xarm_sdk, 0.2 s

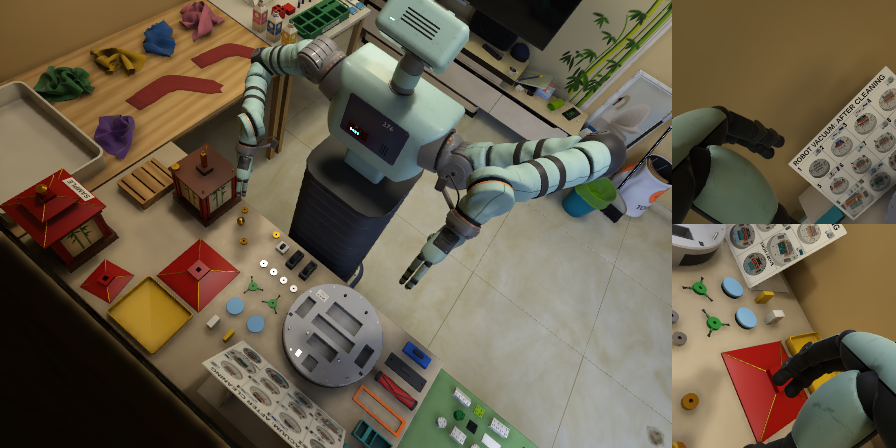R 270 -255 244, 0 0 -100, 88 47 0, 48, tips 13 9 105, 20 69 105, 5 70 105. L 364 293 640, 1 0 -100, -100 -1 -1, 81, tips 13 10 103, 18 -89 104, 3 -90 105. Base. Camera 816 234 1320, -51 -15 -85, -59 77 22
right.set_servo_cartesian([269.9, -255.5, 244.5, -179.9, 0.2, 118.0])
right.set_gripper_position(507)
right.move_thumb(12.6, 8.9, 104.5)
right.move_index(19.9, 69.4, 105.0)
right.move_middle(5.5, 69.8, 105.0)
left.set_servo_cartesian([364.0, 292.8, 640.4, -179.6, -0.1, -89.7])
left.set_gripper_position(850)
left.move_thumb(12.7, 10.4, 103.3)
left.move_index(17.8, -89.0, 104.3)
left.move_middle(3.5, -89.5, 105.2)
base.move(0.0, 0.0, 0.0)

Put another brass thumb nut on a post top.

right.set_servo_cartesian([263.5, -237.4, 224.9, -180.0, -0.3, 133.0])
right.move_thumb(12.8, 8.5, 104.4)
right.move_index(19.9, 70.2, 104.9)
right.move_middle(5.0, 69.6, 104.9)
left.set_servo_cartesian([364.3, 293.0, 640.4, -179.6, 0.0, -89.7])
base.move(-0.1, 0.0, 0.0)
